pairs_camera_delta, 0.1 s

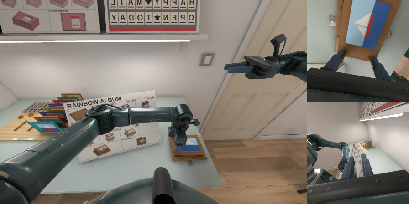R 294 -129 392, -99 5 10, 5 -64 77, 20. L 112 210 528, -2 78 62, 3 62 -78, 73. Base. Head 4 39. Camera 553, 0 -78 -63

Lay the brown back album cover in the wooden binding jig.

R: position x=+0 y=+0 z=+0 | L: position x=+0 y=+0 z=+1 rotation rx=-0.5 ry=+0.3 rz=-0.4 grip=-11 | base forward=+0 left=+0 turn_left=+0.0 | head pan=+0.0 tilt=-0.1
